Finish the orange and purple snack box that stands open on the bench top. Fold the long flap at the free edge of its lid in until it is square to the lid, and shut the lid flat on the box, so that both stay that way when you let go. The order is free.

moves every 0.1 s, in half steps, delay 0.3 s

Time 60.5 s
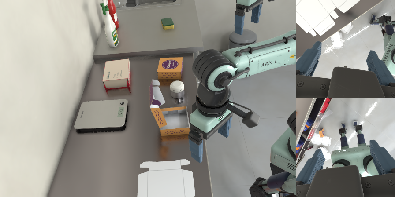C542 R577631482500600500574500567094e646599471 L522641356500600500574500567094e591595382

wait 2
Re499498489
hold
Re497496477
Re496496475
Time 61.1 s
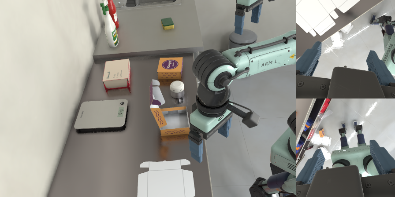C542 R577631482500600500574500567094e646599471 L522641356500600500574500567094e591595382

R496504496501498502500 L496500509501498502460
R487514488504492507500 L486502530502496504460
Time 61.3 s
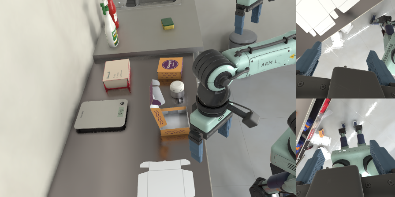C542 R577631482500600500574500567094e646599470 L522641356500600500574500567094e591595382

R478530478507486514500 L472504556503492505460
R465546466509478522500 L459506583502488508460
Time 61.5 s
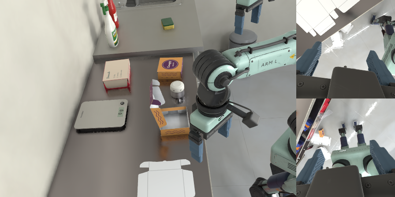C542 R577631482500600500574500567094e646598468 L522641356500600500574500567092e591595382

R456556457513474530500 L448508602504484512463
R451562451513470531500 L445508613504482513500
